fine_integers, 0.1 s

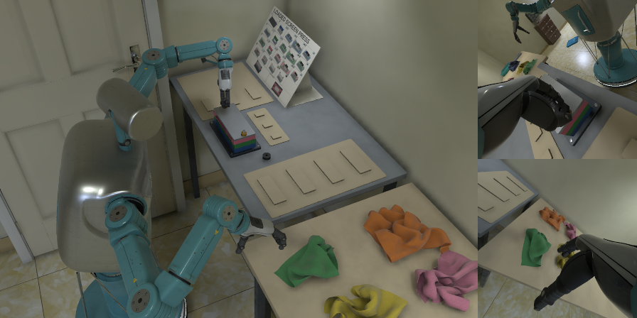R 474 -370 194, 0 0 -100, 100 0 0, 96, tips 15 -12 123, 21 106 124, 4 106 125. L 517 438 109, 0 0 -100, 6 100 0, 23, tips 22 -28 124, 23 -67 126, 6 -65 124. Base. Camera 273 -1202 1318, 13 72 -68, 98 -20 -2
47431,-36999,19388,22200,22215,-7,9600,1504,-1203,12307,2122,10563,12425,405,10632,12533,51696,43786,10892,937,31393,-64,2257,2223,-2819,12399,2331,-6668,12567,605,-6485,12446,0,0,0

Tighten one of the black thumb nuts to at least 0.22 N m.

47396,-37035,19401,22205,22223,0,9600,1500,-1198,12309,2123,10560,12426,403,10630,12534,51500,43749,10892,7050,30639,65,655,1623,-6119,10999,2109,-4739,11926,597,-5124,11863,-1,16,1
